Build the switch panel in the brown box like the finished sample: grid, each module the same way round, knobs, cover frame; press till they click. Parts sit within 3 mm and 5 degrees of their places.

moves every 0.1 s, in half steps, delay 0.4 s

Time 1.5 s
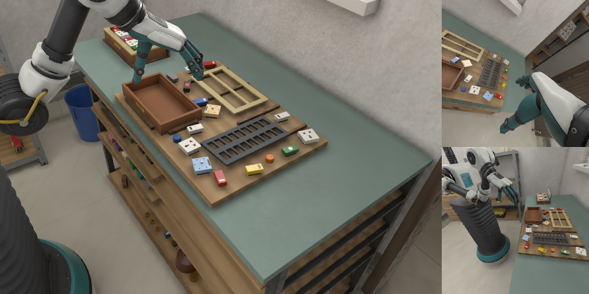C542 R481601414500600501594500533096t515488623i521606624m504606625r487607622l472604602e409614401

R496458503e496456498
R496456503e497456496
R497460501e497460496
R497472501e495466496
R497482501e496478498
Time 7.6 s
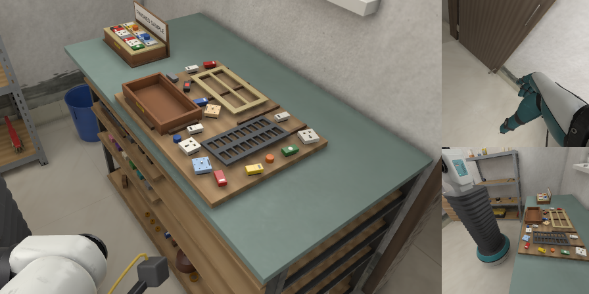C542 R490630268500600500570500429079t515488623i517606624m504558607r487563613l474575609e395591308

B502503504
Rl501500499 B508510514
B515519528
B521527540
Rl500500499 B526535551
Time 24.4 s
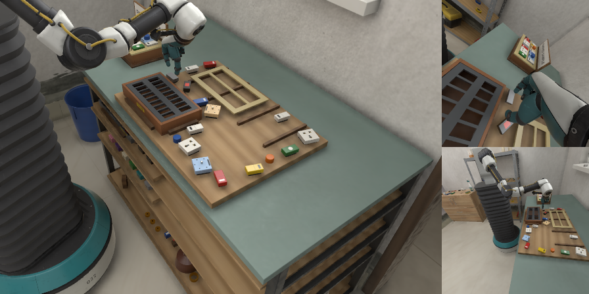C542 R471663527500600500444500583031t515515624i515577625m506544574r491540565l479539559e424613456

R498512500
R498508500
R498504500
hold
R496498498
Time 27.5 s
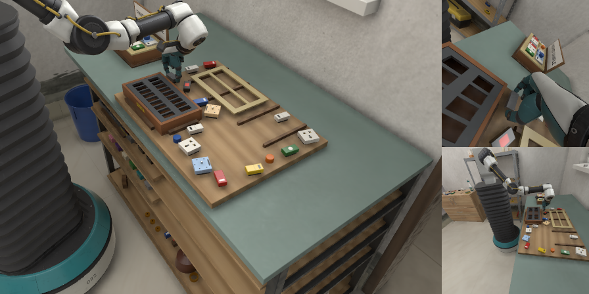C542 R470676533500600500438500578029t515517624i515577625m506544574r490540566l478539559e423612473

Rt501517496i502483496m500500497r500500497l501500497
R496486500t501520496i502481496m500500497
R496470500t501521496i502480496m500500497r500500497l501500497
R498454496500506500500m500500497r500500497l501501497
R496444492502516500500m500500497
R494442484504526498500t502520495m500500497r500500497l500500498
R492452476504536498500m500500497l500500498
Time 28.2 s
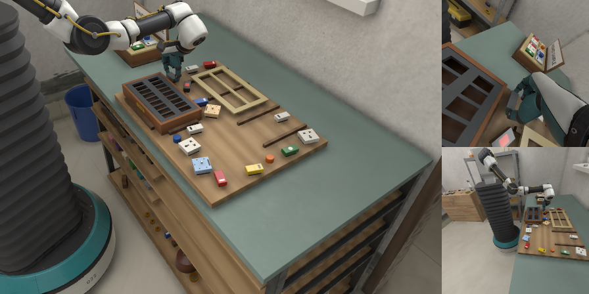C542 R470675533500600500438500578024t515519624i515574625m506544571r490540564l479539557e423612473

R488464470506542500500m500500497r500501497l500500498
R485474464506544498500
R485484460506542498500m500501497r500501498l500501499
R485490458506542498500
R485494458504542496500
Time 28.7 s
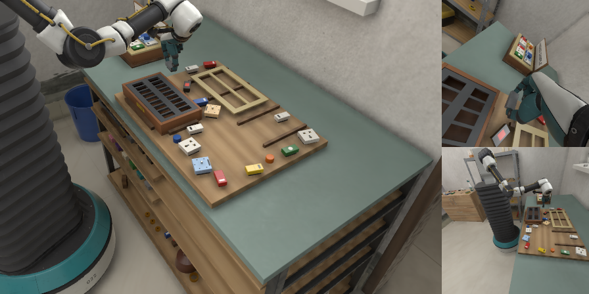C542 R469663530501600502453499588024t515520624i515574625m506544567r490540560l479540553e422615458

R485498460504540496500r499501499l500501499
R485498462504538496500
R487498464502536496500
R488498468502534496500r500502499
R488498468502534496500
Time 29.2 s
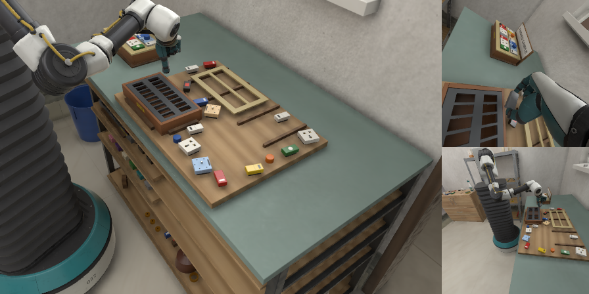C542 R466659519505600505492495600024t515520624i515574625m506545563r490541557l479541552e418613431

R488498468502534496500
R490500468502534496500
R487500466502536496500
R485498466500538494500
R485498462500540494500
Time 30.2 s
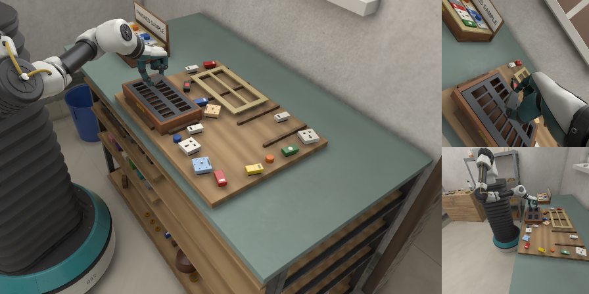C542 R460659499517599503556488582024t515520624i515574625m506545563r490543556l478541551e403608407

R498504492498512498500
R500510500
R498512504
R498508504
R500506502
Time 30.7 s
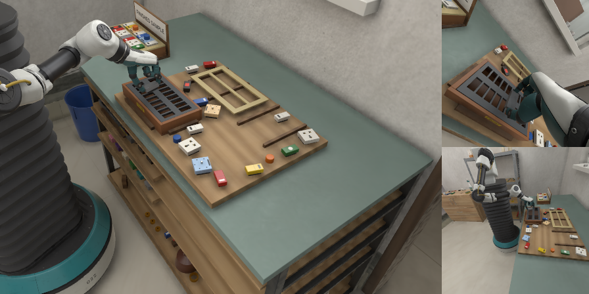C542 R457659490520598497578486561024t515520624i515574625m506545563r490543556l478541551e392611405

hold
R500500504
hold
hold
R498498502
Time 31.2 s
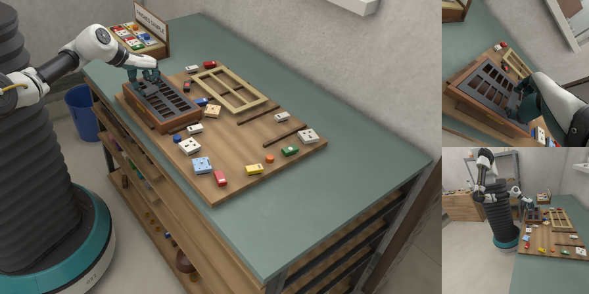C542 R457661490521598496579486560024t515520624i515574625m506545563r490543556l478541551e389614407

hold
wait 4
R500500506
hold
R500498504
hold
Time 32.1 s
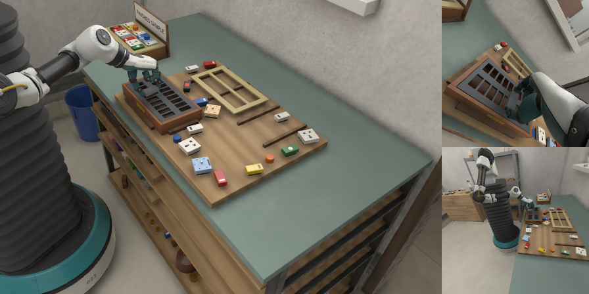C542 R457662490521598496579486560024t515520624i515574625m506545563r490543556l478541551e389614407

hold
R500506502
R502514502
R500514502502500500500
R500510502
R498506502
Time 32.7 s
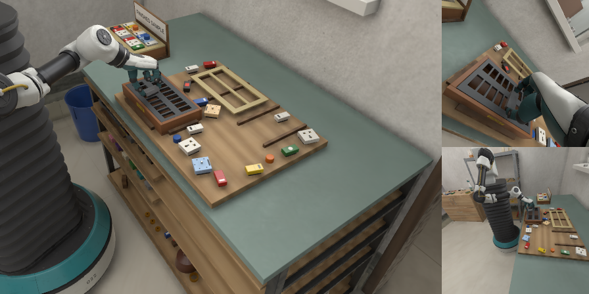C542 R458662490521598496579486560024t515520624i515574625m506545563r490543556l478541551e389615408

R496500504t501519496i503479495
R496498504
R498498504502500502500
R500500500508500506500
R502500498512500510500
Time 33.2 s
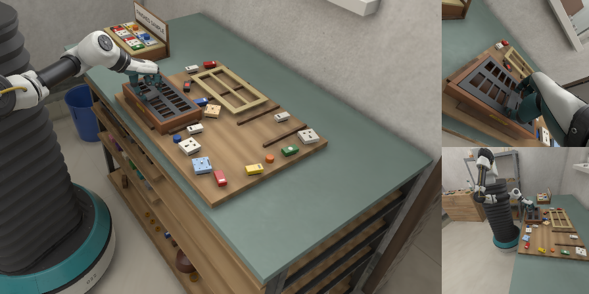C542 R458666490521598497579485560024t515520624i515574625m506545563r490543556l478541551e387616409

R504502496512500510500
R504500496512500510500
R500500500508500506500
R498498502
hold
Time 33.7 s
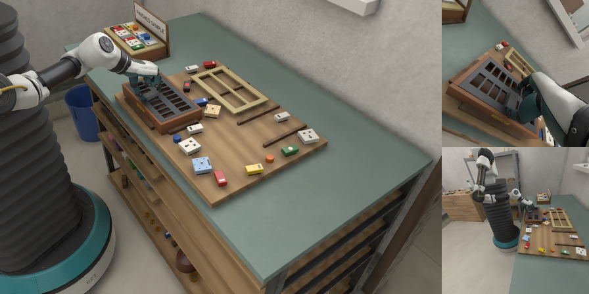C542 R457666490517599502579485559024t515520624i516574625m506545563r490543556l478541551e390613405

hold
Rt501515497i501484497
Rt500505499i500495499
Rt500499500i500501500
Rt500497500i500503500
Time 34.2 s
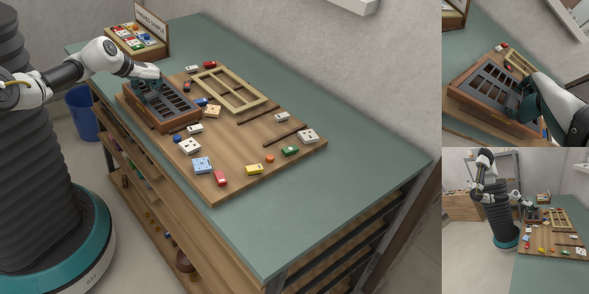C542 R458666489513599508580485558024t515520624i516574625m506545563r490543556l478541551e394608402

Rt500496500i500504500
hold
Rt500497500i500501500m500500501r500499501l500500501
Rt500499500m500499505r500498503l500499503
R500496502m500498507r500497504
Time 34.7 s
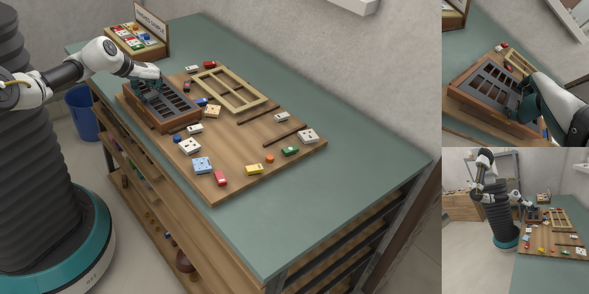C542 R458666489513599508580485558028t515518624i516576626m506545563r490543556l478541551e394608402

R496484500498500502500m500499507r500498506l501498506
R490472498496500506500m500500506r500499504l500500504
R478478488490500514500l500500503
R466492481484500520500m500500503r500500502l500500502
R474506486488500514500r500500502
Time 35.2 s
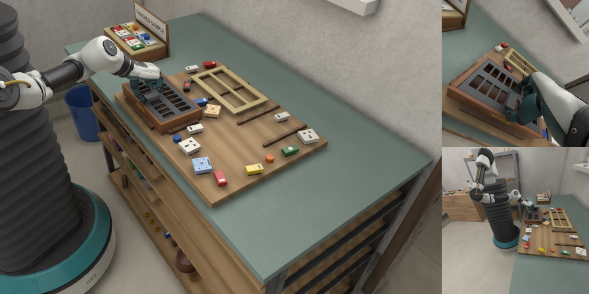C542 R458666489513599508580485558031t515515624i515579625m506543567r490541559l478541553e394608402

R490514498m500500501r500500502
R498518502r500500502l501500501
R500518504
R500518500i500501500
R500516498496502504500
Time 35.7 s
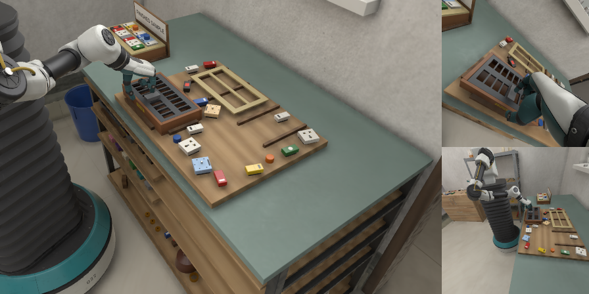C542 R452663485502600500581499559031t515515624i515579625m506543574r490540564l478540558e401600398

Ri500502501l500499500
Ri500503501
R500516496
R500520496496500504500i501504501
R500524496i501505501
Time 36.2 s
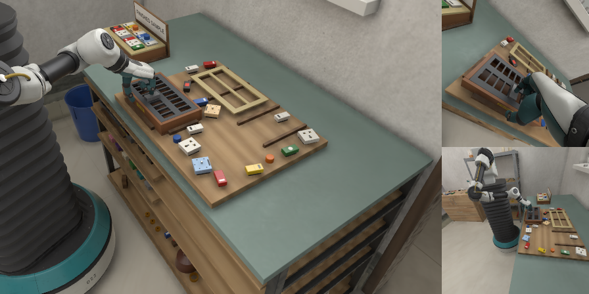C542 R452665486503600501581497559031t515515624i515577625m506543574r490540566l479540559e397604399

hold
Ri501506502
Ri502506502
Ri502507502
hold
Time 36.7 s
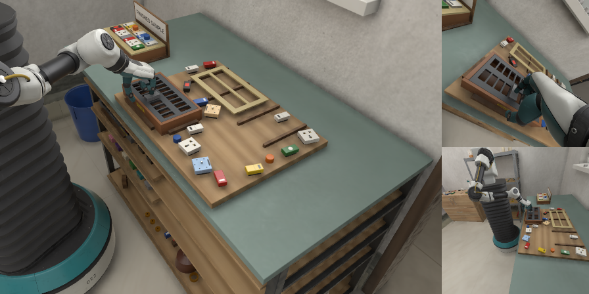C542 R452665486504600501581496559030t515515624i514576624m506543574r490540566l479539559e397604400

Ri502508502
R498520498t500499500i502510502
R502500500498500504500i503511502
R512478504500504502500i503512501
R548466507500518500500i502507500
R580466505500536502500i499496499
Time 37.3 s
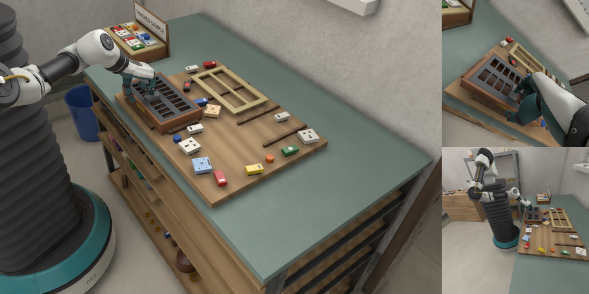C542 R452665486504600501581496559030t515515624i514576625m506543574r490540566l479539559e397605400

R604478502498548502500i498493499
R614490502498550502500
R616496502498550502500
R616498500498552502500
R606498500500548502500
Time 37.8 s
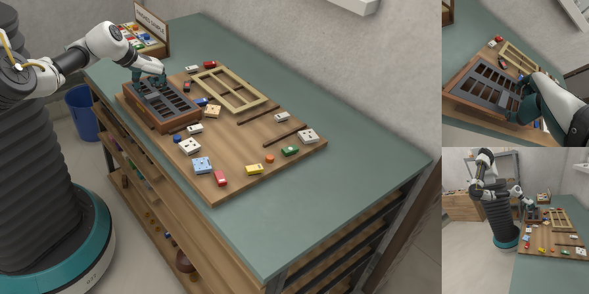C542 R462660486503600501588497547036t515514624i517586626m506543574r490540566l479539559e407599401

R594500503500540500500
R572504501500532498500
R548508501498522498500
R524510502498512498500
R510512502500506498500
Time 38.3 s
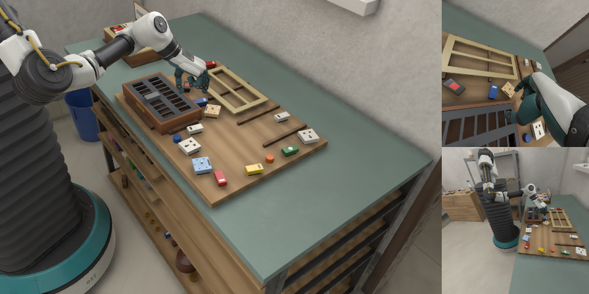C542 R493659486500600500600500501033t515514624i515580626m506543574r490540566l479539559e415611423

R502512500
R498514500
R498512500
R500506500
hold
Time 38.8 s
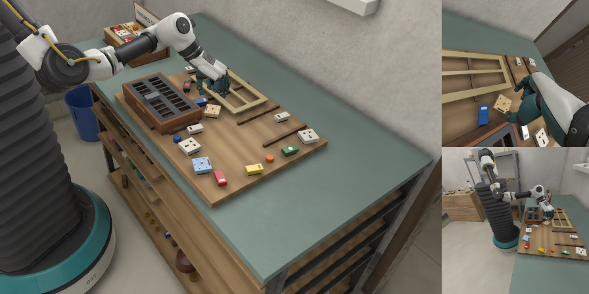C542 R505662486500600500599500483033t515514624i515580626m506543574r490540566l479539559e418615437

hold
hold
hold
R496498500
R496496498
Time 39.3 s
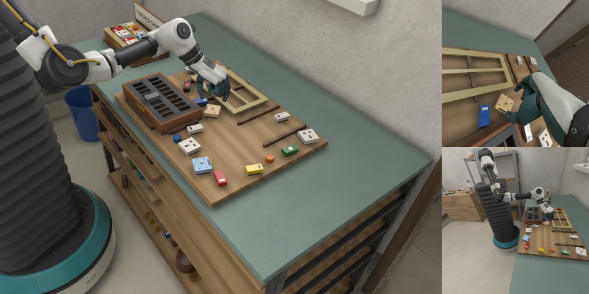C542 R505665486500600500599500483033t515514624i515580626m506543574r490540566l479539559e417616438

hold
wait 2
R496518500
R496538500500502500500
R496546502
R498538502
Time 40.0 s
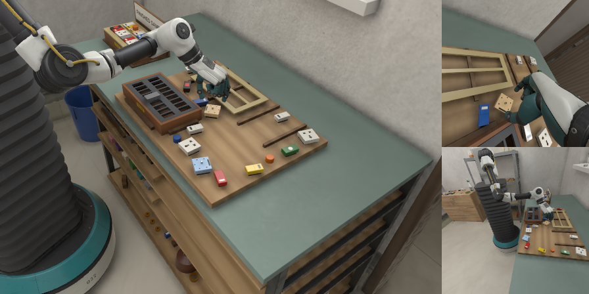C542 R505665486500600500599500483033t515514624i515580626m506543574r490540566l479539559e417616438

R498526500
R500512500
hold
hold
hold
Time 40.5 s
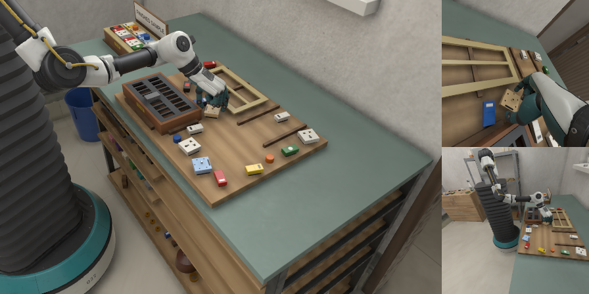C542 R505675486500600500598500482033t515514624i515580626m506543574r490540566l479539559e415618442

Rt501504500i500495500
hold
Rt500504500i500495500
Rt500504500i500494500
Ri500494500
Ri500496499
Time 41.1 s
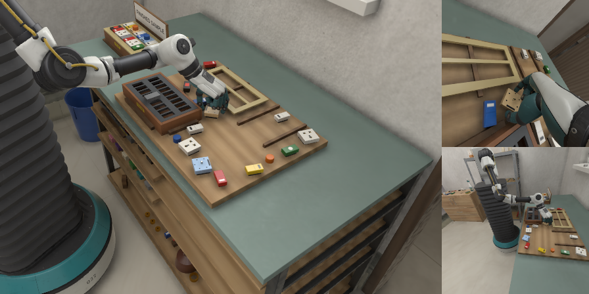C542 R505676486500600500598500482030t515515624i515578626m506543574r490540566l479539559e414619442

Rt501511498i501489497m500500497r500500498l500501498
Rt501519496i502482495r500500497l501500497
R498484500t501521496i502481496m500500497r500500497l501501497
R498462502t501521496i502480496m500500497r500500497l501501497
R490436506502492502500m500500497r500500497
R474418512506476504500i503480495m500500497r500500497l500500498
R444426525508458506500m500500497r500500497l500500498
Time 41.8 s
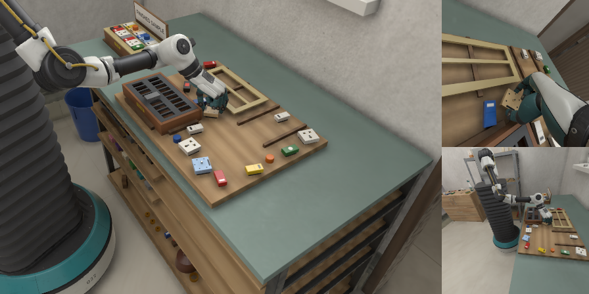C542 R505676486500600500598500482025t515518624i515573625m506543572r490540564l479539558e414619442

R411452541510444510500
R391480554510438514500m500500497r500501498l500501498
R387492558510438516500
R397496556508444514500
R413498547506452512500t502521495m500501498r500501498l500501499
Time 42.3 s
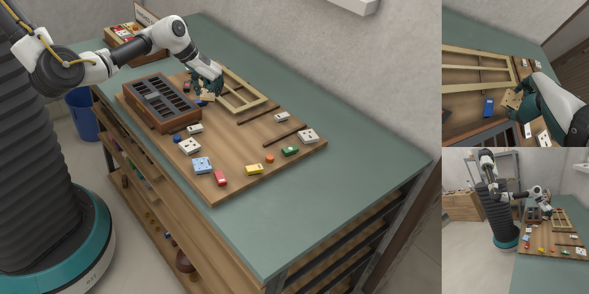C542 R499661489498600504600502499024t515519624i516573625m506543568r490540560l479540554e417613429

R437500535504464510500
R458498523502476508500
R476500514502486506500m500501499r499502499
R490508506
R496512502
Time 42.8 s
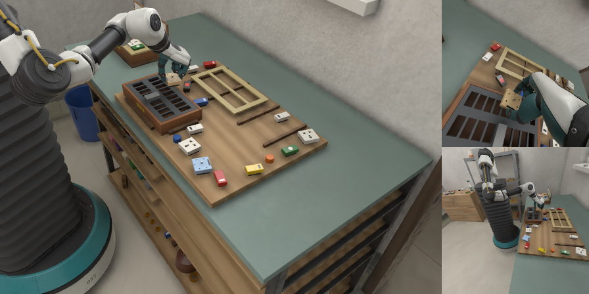C542 R472658502484598506586511549024t515519624i516573625m506544564r490541557l478541552e414610419

R498510502
R500506502
hold
R498500502
hold
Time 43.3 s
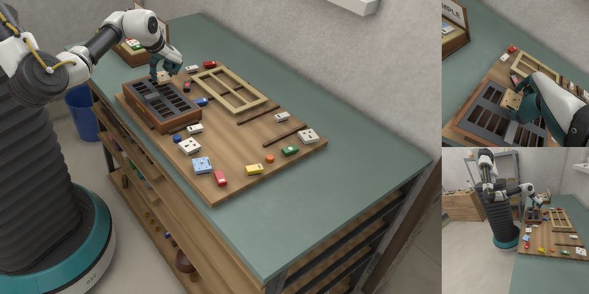C542 R465660505479598505579514559025t515519624i516573625m506545563r490543556l478542551e412612420

hold
hold
hold
hold
R500496502
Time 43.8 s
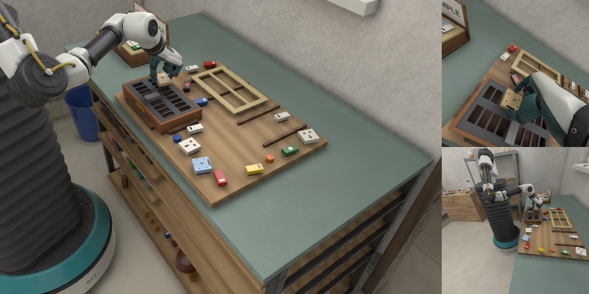C542 R466661505479598506579514559025t515519624i516573625m506545563r490543556l478542551e411613421

hold
R500498502
hold
Rt503521495
R498498502
R498504500498502500500
R498512500496504500500
R498514502
R498510502
R502504500
hold
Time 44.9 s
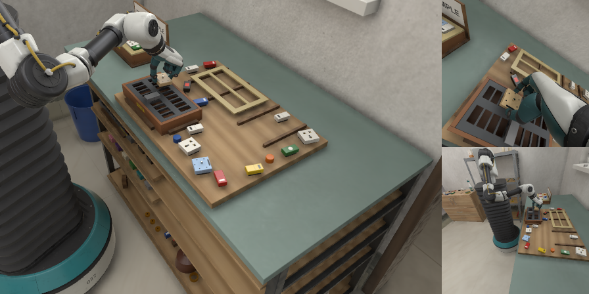C542 R466662505479598505580514559025t516519624i516573625m506545563r490543556l478542551e411613421

R502498500498500498500
R500498502496500498500
R498500504492500494500
R496502506488500490500
R494502508486500490500
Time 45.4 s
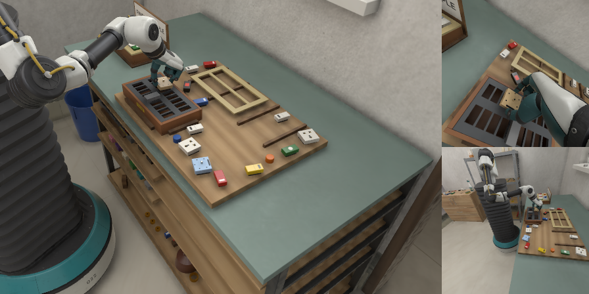C542 R466665505479598504580515558025t516519624i516573625m506545563r490543556l478542551e409615423

R494502508486500492500
R496500504492500494500
hold
hold
hold
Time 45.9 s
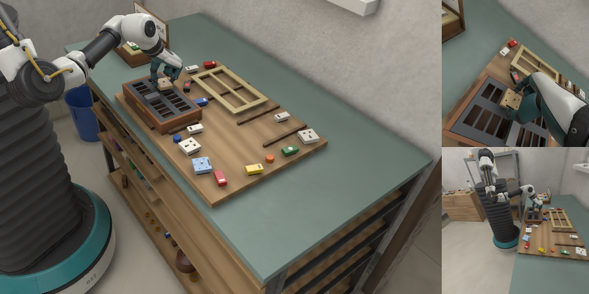C542 R466666505485599496581515556025t516519624i516573625m506545563r490543556l478542551e405620429

Rt500510498i500490498
Rt499500500i500499500
Rt500498500i500502500
Rt501496500i501504500
Rt501497500i501504500
